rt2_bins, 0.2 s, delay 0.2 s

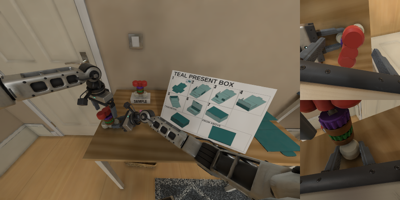R 513 100 16, 34 82 -47, 92 -39 0, 41. L 517 130 113, 0 0 -100, 63 78 0, 110. Base. Camera 123 -17 483, 75 -16 -64, -20 -98 0

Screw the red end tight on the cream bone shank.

0 128 128 128 128 128 128 184 123 158 128 128 128 149 0 128 128 128
